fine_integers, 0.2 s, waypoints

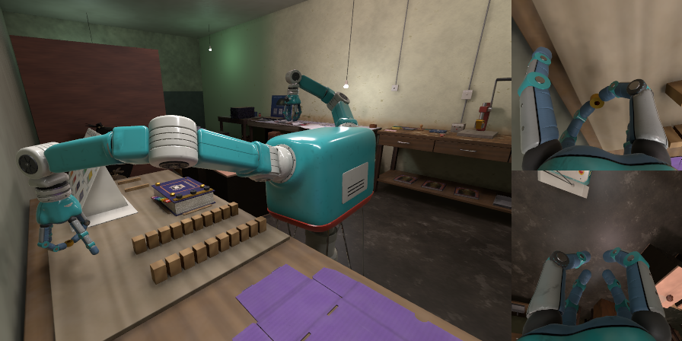R 388 -292 274, 0 -1 -100, 89 -46 0, 28, tips 0 -21 123, 21 0 123, 0 21 124, -21 0 123. L 235 764 66, 0 0 -100, 45 -89 0, 13, tips 0 13 111, 77 0 121, 0 -13 111, -84 0 118. Base. Camera -448 792 410, 69 -66 -30, -70 -72 -1
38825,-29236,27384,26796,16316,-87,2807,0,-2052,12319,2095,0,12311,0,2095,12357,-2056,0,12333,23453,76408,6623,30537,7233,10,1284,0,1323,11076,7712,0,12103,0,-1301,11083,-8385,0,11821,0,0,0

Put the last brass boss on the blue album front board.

38851,-29212,27376,26879,16317,-45,2820,0,-2049,12339,2068,0,12300,0,2035,12358,-2083,0,12343,26414,67969,10623,30536,7212,-11,0,0,895,10794,7590,0,12172,0,-527,10643,-8345,0,11836,16,0,0
